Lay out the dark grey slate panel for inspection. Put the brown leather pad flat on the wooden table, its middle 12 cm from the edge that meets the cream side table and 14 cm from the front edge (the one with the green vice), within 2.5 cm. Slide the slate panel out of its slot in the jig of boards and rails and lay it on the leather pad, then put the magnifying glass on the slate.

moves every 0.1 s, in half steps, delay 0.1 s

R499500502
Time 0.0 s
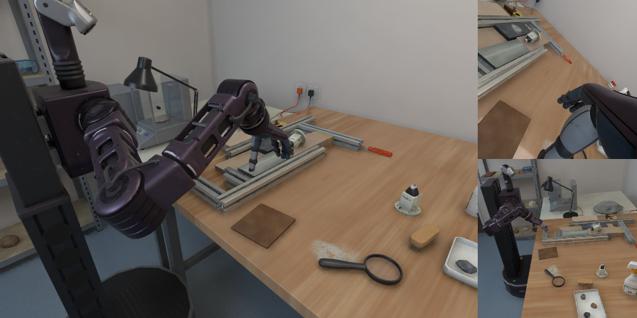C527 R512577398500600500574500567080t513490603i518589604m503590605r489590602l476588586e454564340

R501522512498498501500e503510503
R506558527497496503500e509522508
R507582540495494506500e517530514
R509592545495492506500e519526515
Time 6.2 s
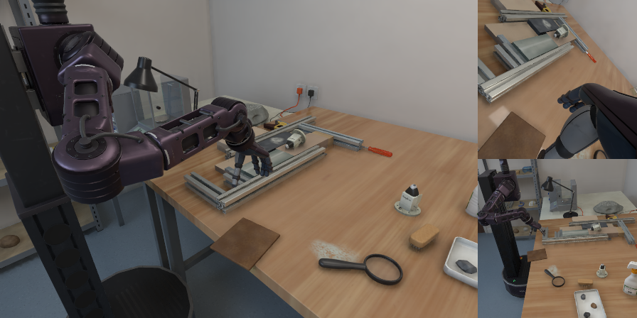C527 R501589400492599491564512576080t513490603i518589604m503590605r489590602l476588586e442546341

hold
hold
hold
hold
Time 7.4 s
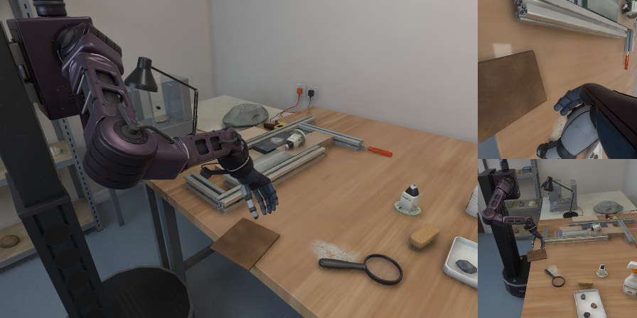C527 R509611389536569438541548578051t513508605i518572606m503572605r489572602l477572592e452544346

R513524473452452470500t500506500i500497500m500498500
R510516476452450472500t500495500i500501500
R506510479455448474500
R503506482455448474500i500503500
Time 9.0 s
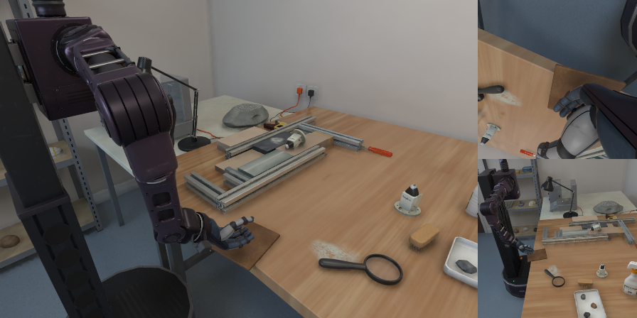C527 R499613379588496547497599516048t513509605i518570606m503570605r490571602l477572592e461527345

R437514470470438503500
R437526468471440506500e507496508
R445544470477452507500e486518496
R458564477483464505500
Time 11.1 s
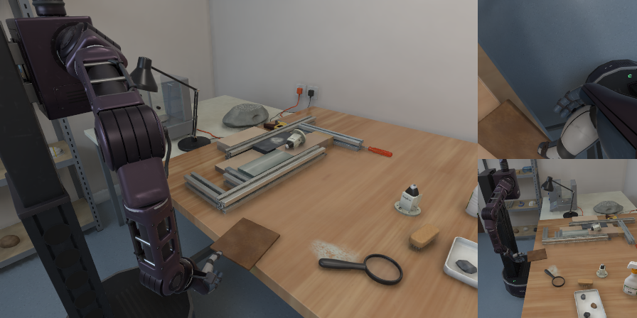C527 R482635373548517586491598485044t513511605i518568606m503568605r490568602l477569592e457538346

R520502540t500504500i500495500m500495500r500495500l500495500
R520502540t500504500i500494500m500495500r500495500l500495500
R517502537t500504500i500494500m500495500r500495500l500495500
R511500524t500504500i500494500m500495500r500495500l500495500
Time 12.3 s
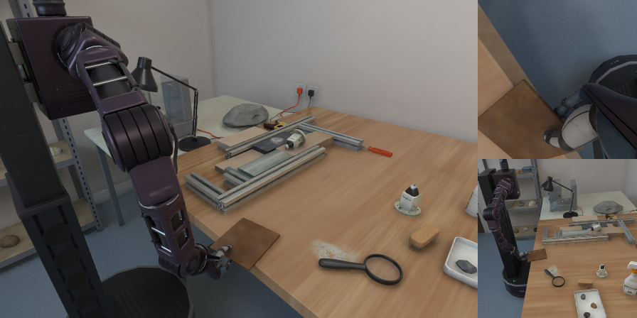C527 R487636383548518586491598485010t513526605i518548606m503550605r490549602l477551592e459539347

Rt500505500i500498499m500494500r500494500l500495500
R499498504t500501500i500500499m500494500l500495500
R499496504501500498500t500509497i499493498m500498499r500498499l500495500
R501484504510500493500t502524490i499485495m500496497r501496498l501499500
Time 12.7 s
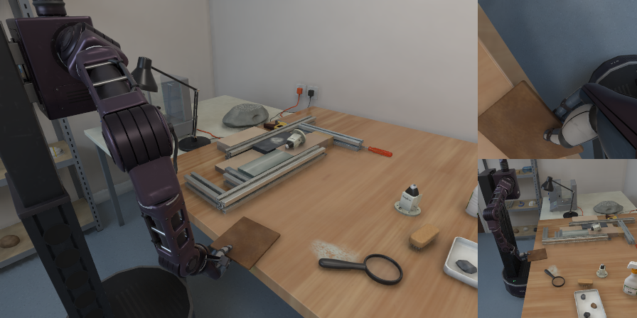C527 R487636383548517586492599485005t513527605i518545606m503544606r489544603l476545592e459539347

R504468505520500490500t504536481i498479491m501493495r501495497l502498499
R509458510520500490500t505538478i497477488m501492494l502498499
R515452516516500491500t505539477i494478488m501491495l500498499
R524446524512500492500i496476487r500497499
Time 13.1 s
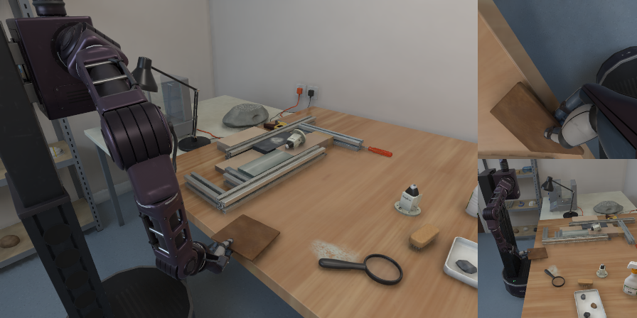C527 R489629384549505587497600496001t514530605i518544606m504543604r490542601l478543591e459538347

R529442529508500493500t504538478m500492497r500499500
R533442534507500496500i497474486
R530446533505500496500
R519464524
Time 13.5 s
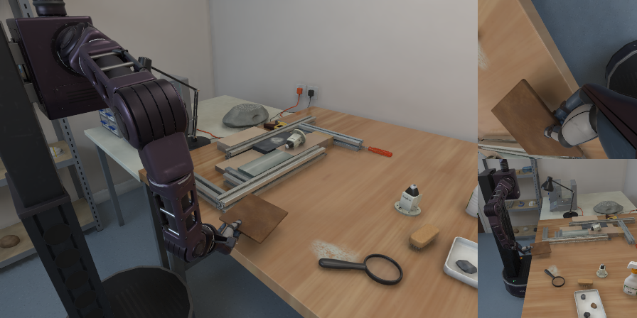C527 R495616390549497587501600502001t514530605i518545606m505544605r490542602l477542591e466528349

R507484510
hold
hold
hold
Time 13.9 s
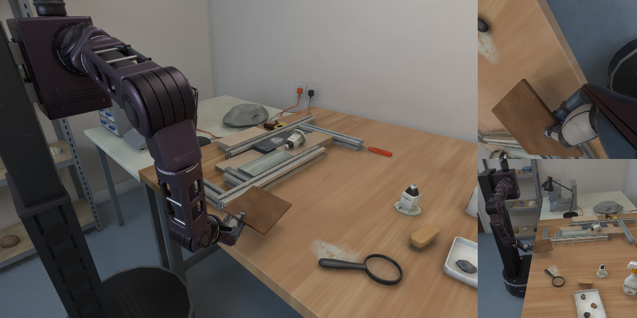C527 R496614391549497587501600503001t514530605i518545606m505544605r490542602l477542591e468526350

hold
hold
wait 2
R496486545
R492472586500498500500
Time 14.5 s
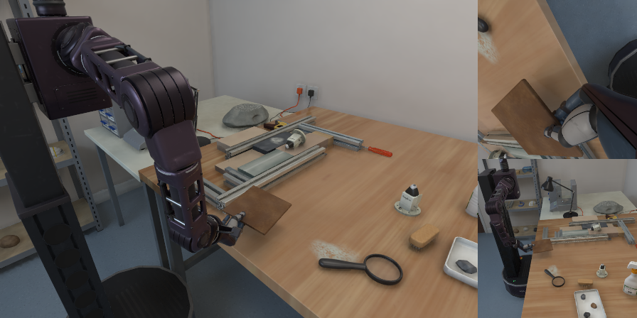C527 R496614392549497587502600503001t514530605i518545606m505544605r490542602l477542591e468526350

R483468607500494500500
R475474607500490500500
R464484604498486501500
R456490600496484501500
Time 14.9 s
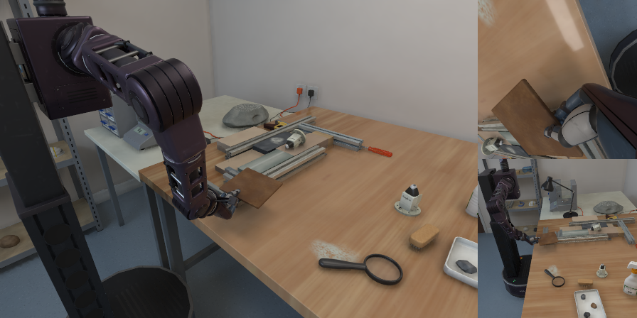C527 R491609415544498590501600502001t514530605i518545606m505544605r490542602l477542591e469525351

R449496598496480501500
R447496599496478501500t502537478r501498499
R446498599496478501500
R444498602498478501500
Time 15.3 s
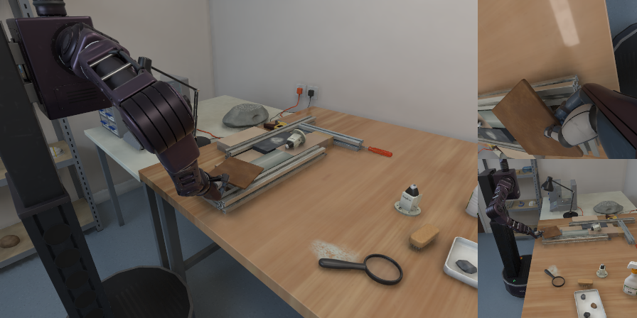C527 R481609435532501595500600499001t514530605i518545606m505544605r490542602l477542591e466535351

R444498602498476501500
R442498600496476499500
R438500595492478500500
R432504589492482500500
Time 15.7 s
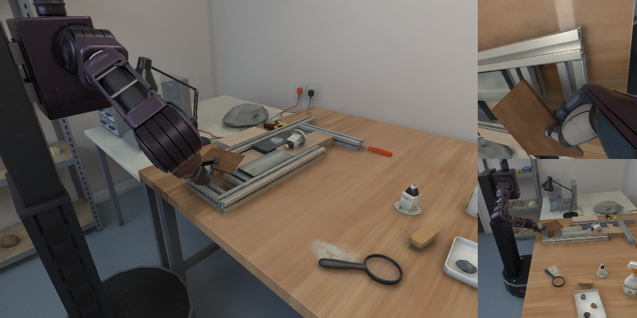C527 R470608452519503598500600497001t514530605i518545606m505544605r490542602l477542591e468544356

R426506582490484501500
R420508577490484501500
R416508576487484500500
R415510575487486500500
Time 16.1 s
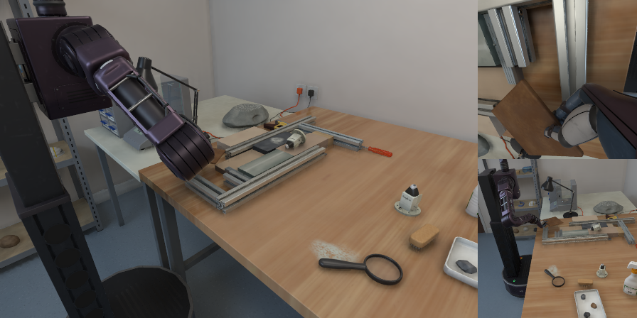C527 R454610469507510599500600490001t514530605i518545606m505544605r490542602l477542591e471556370

R419512572485486500500
R423514566484488501500r500499500
R435518556482490501500
R453524545477494500500
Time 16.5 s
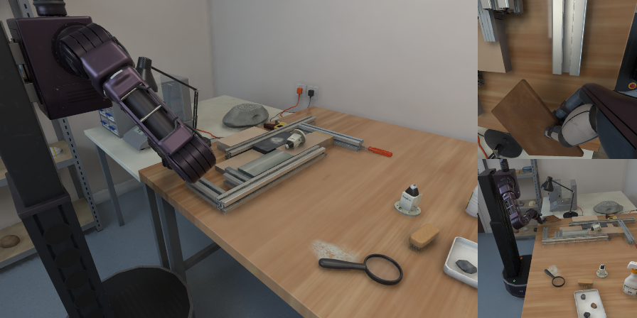C527 R437614484498522597501598478001t514530605i518545606m505544605r490543602l477542591e469571391

R471530529471496500500
R485536519465498500500e494516564
R493538510462500499500
R497536505462500499500e504502563
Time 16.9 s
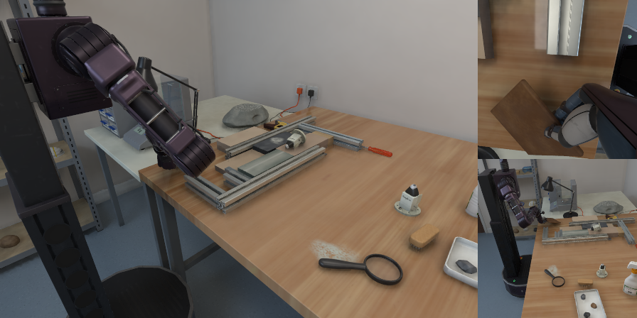C527 R433621488496541591502591459001t514530605i518545606m505544605r490543602l477542591e468574402

R498534501460500499500m499491495r500497498e514490569
R499532498462500499500r500495498l502498499e516484568
R501522498475500499500
R502512499487500500500
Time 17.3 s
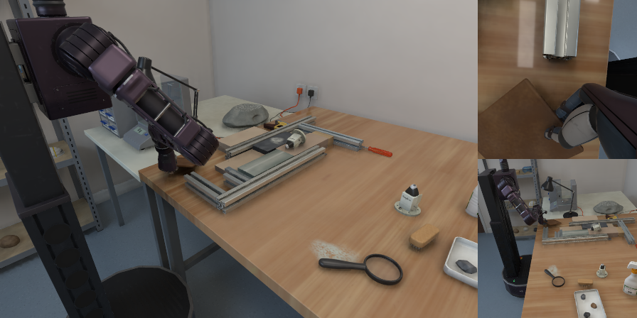C527 R432627487496561579503579439003t513529605i518544606m505544605r489544603l476546592e469573415

Rt504539478i497475487m499493496l503496499
hold
hold
Rt501522492i498486495m501497498r501497499l501498499
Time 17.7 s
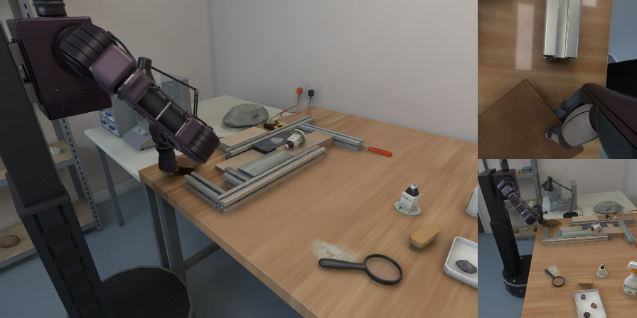C527 R433628487496562578503578438003t513528605i518545606m503543605r489544603l477546592e470573416

Rt500499500i500499500m501500500r500499500l500500499
Rt500498500i500501500m501502500r500502500l500502500
Rt501497500i502504500m501504500r500503499
Rt500493499i501511499m501511500r499514499l499511500
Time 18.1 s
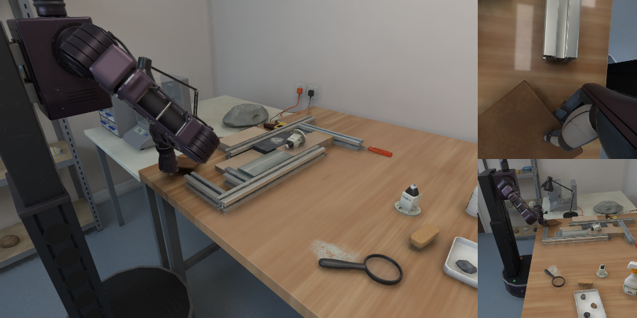C527 R433629487496563577503577437009t512524605i517548607m504545605r489545603l477547592e470573416

Rt500482498i500524496m500521500r500524500l500522500
Rt500479499i500529494r501520500l500522500
R498500501498500501500t500487500i500520497m499513500l501514500
Rt500496500i500505500m499512499r501507499l501507499
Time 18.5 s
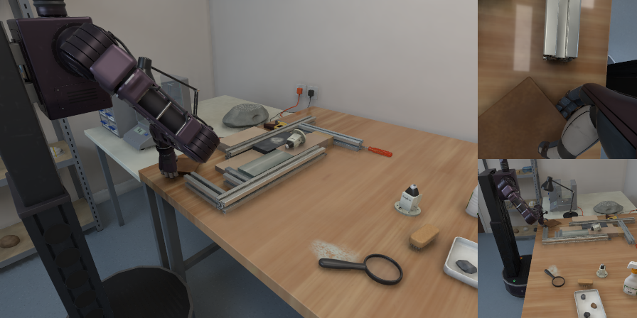C527 R433628487496564577503577436051t513506604i518573603m504566606r490567603l477570592e470573417

Rt500502500i500499502m499510499
Ri500499502r500504499l500503499
Rr500501500
R498502494i500499501m500507500
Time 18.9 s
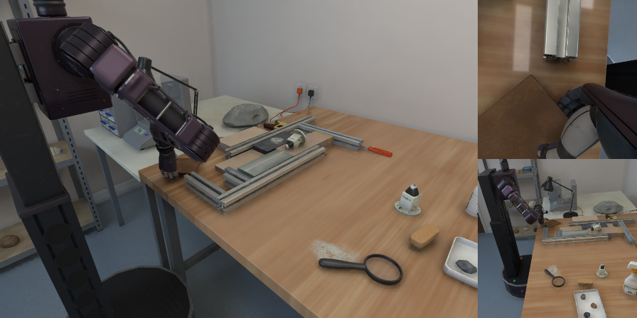C527 R433628487496564576503577436051t513507604i518572605m503570605r490572602l477573592e470572417

R497502484m500508500e508494491
R497502476i500499500e511490488
R499502473e513488488
R499500473e513488488
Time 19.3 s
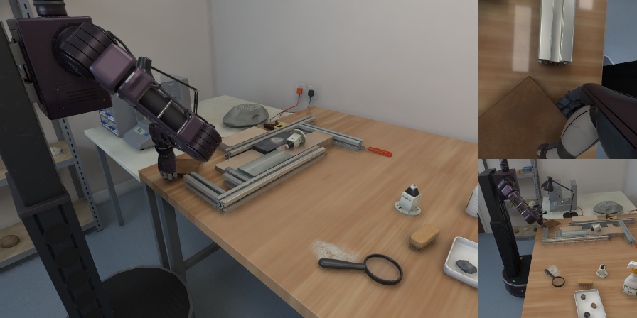C527 R433628484496564576503576436051t513508604i518571606m503571605r490572602l477574591e472571416

R497496474e513488488
R498484478m500506501e519482494
R499466482e526474503
R497446490m500498500e533462520
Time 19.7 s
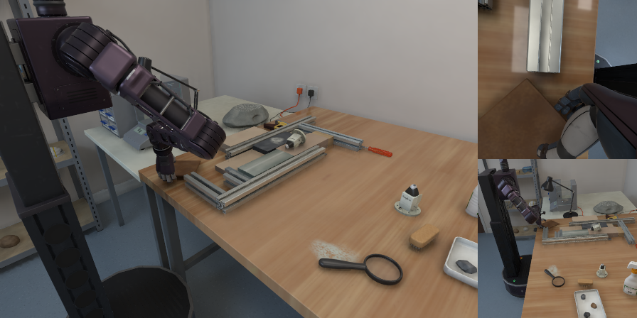C527 R432625479496564576503577436054t513508604i518572605m503577605r490572602l477574591e475567415

R497428503m500495500e536448539
R498416515m500494500e540434557
R500410523e539420570
R500426521e530428560
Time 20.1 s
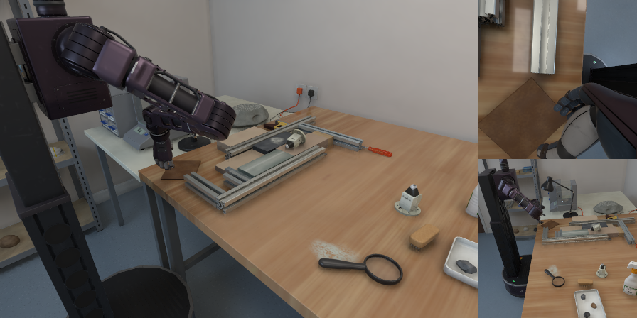C527 R432611480496564577503577436051t513508604i518571605m503572605r490572602l477574591e481559421

R500462513e514458533
R497488505
hold
hold
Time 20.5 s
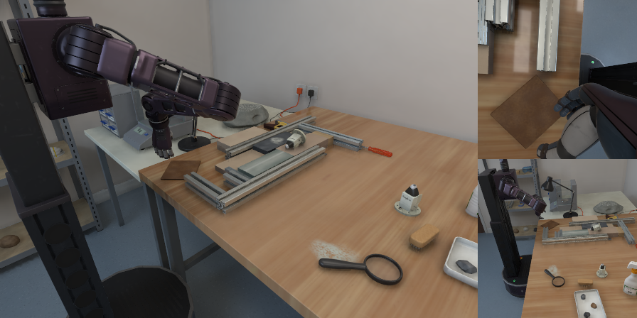C527 R433604482496564576503576436051t513508604i518571605m503571605r490572602l477574591e485549429

hold
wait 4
R495540491498502499500e496500509
R492578481496504499500e492502517
R493596475496506499500e490506522
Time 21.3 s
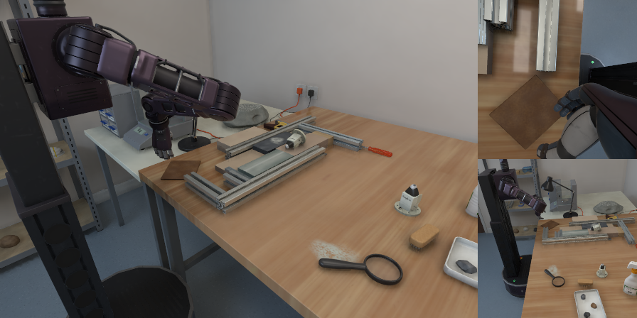C527 R432606481497565576503576435051t513508604i518571605m503571605r490572602l477574591e485549430

R493592475496506499500e486522508
R495578483e483530499
R498556494498500501500
R500530508
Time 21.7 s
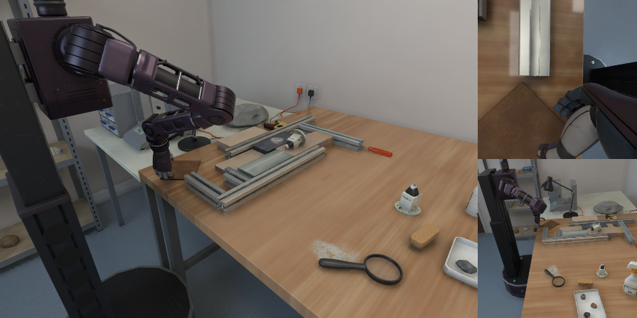C527 R431626477500567575501575433051t513508604i518571605m503571605r490572602l477574591e481554432

R502510520
R502502529
R503500532m500502500
R505500530
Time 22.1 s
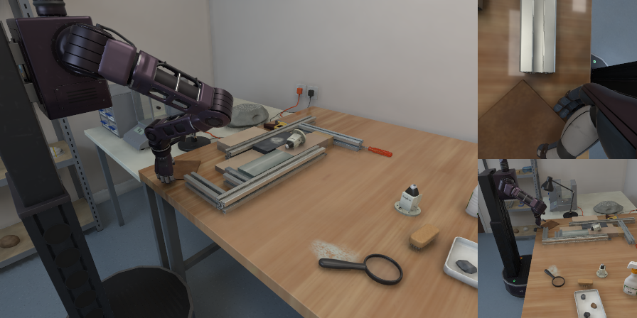C527 R432629480499567574501574433050t513508604i518571605m503569605r490572602l477574591e480554435

R503500526
R501494512m500503500
R501480502
R500446500
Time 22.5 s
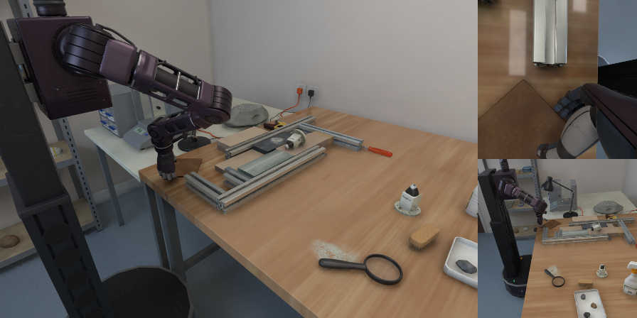C527 R433628484499567574501574433051t513508604i518571605m503572605r490572602l477574591e480553436

R499412502m500499500
R497396505e525432522
R497400505e519412538
R497436505e511434530
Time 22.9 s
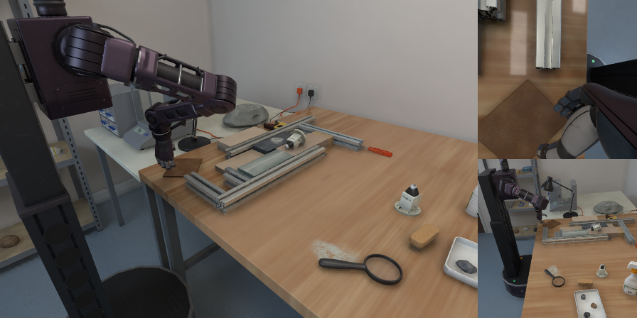C527 R433611484499567574501574433051t513508604i518571605m503571605r490572602l477574591e485540440

R499474502e504468513
R498494501
hold
hold
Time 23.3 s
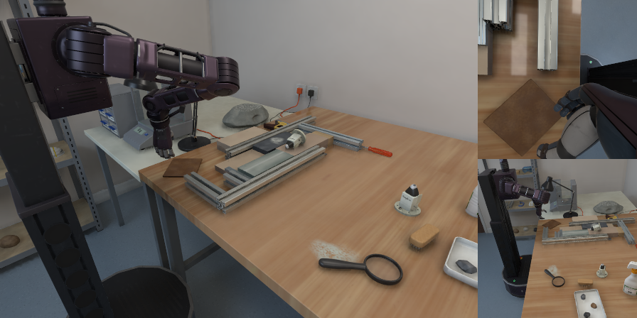C527 R433605484499567574501574433051t513508604i518571605m503571605r490572602l477574591e486535442

Rt500499500i500502499
Rt500490501i500513498m500507500r500503500
Rt500476496i500525493m500516497r499513498l499507498
Rt500467488i500534487m500532490r500523495l499515493
Rt498472485i500525488m500531487r500530490l499524486
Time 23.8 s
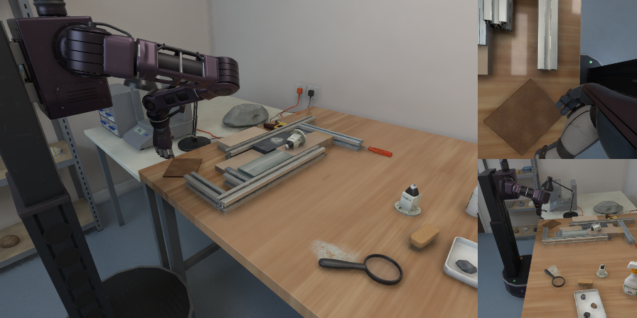C527 R433605484499567574501574433079t512493604i518588602m503581604r489579602l476577591e486535442

Rt498482488i500516490m500521490r500527487l499522484
Rt501493494m500512493
Rt502497497m500505497r500509494l499508492
Rr500503498l499505494
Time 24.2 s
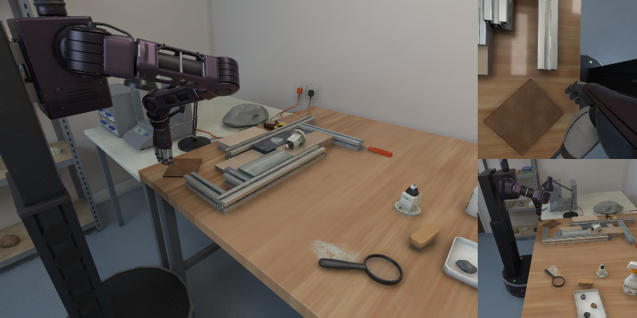C527 R433605484499567574501574433080t512470590i518609590m503609592r489609589l475601575e486535442

R512490505497514505500t500506505i500489509m500488509r500488509l501491508
R535474513496538514500t500511509
R555460517494556521500t500511508i500488509m500488509r500487509l501489510
R562456519492564523500t500508505i500491505m500492505r500492505l500495504
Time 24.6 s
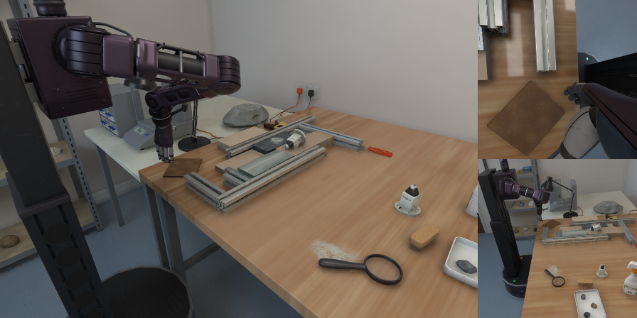C527 R438602486507569572485572433080t513476596i518601598m503600599r489600596l476593582e489532437

R562454521492566523500t500505502i500493504m500495503
R563454523494566523500t500504502i500494503m500495503r500496503
R562454521494564523500t500505503r500497502
R564454521492564523500m500499501
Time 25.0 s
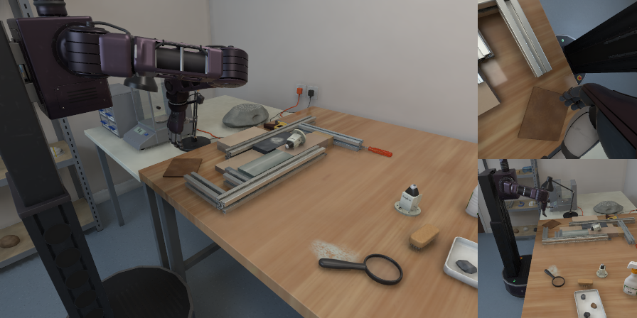C527 R450594489524574563449565443080t513482599i518593602m503594603r489594600l476590584e492528431

R564456521492564523500t500508502i500492503m500494501
R563454523494564523500t500499500i500500501m500499500
R563454523494564521500t500509503i500497501m500497501
R565454523492564521500t500498500i500504499m500502500
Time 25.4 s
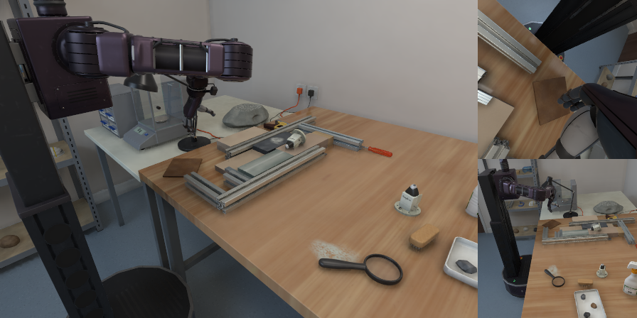C527 R465583493536583542417549475080t513488602i518589604m503590604r489592601l476590584e494523424

R567454522492564523500
R565454523494562523500
R565456523494562523500e502480499
R567456522494564521500
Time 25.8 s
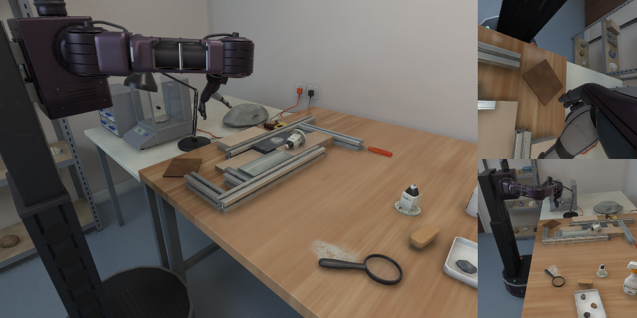C527 R479574497536591520407534513080t513488603i518592603m503591605r489592601l476590584e495520424

R567454522492564521500
R567454522492564523500
R567454522494564523500
R566456520494564521500
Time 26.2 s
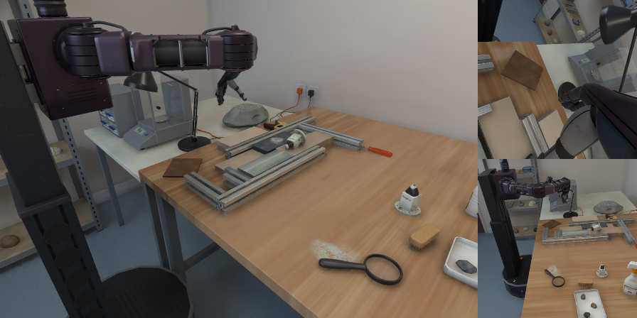C527 R493566501525597501417521553080t513487602i518592603m503591605r489592601l476590584e494516426

R552464514494550516500
R526480509498526507500
hold
hold
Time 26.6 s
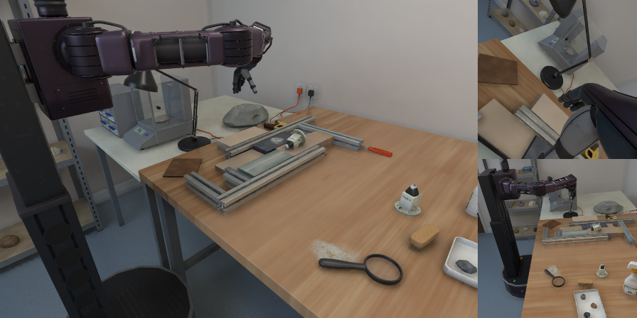C527 R502560503514599492434515573080t513487602i518592603m503591605r489592601l476590584e494515429

hold
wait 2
R498498499
R497498497
Re500476500
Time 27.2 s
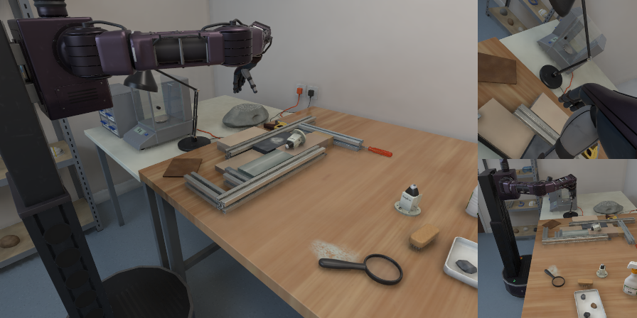C527 R502560503515599492434516573080t513487602i518592603m503591605r489592601l476590584e494515429

Re501476502
hold
R496498501500500500500
hold
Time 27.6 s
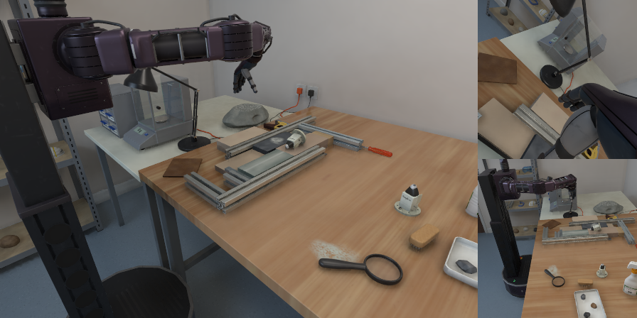C527 R502560503515599492434516573080t513487602i518592603m503591605r489592601l476590584e494512428

R498504501
R498512501e500516500
R498524501e500526500
R496534499e500536500
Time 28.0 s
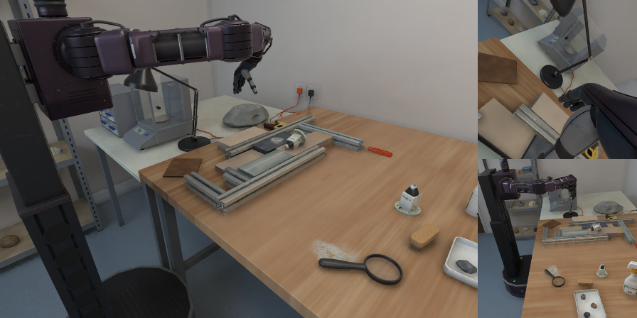C527 R502561503515599492434516573080t513487602i518592603m503591605r489592601l476590584e494513428

R496542499e500544500
R498550499e500552500
R498556501e500556500
R498556501e500554500
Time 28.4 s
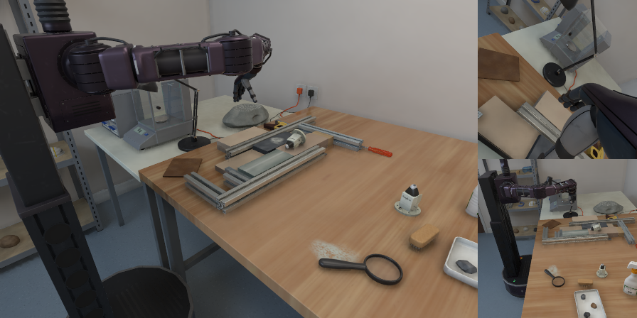C527 R502571503515599492434516573080t513487602i518592603m503591605r489592601l476590584e494524428

R496550501e500550500
R496546501e500546500
R496542499e500544500
R498544499e500546500
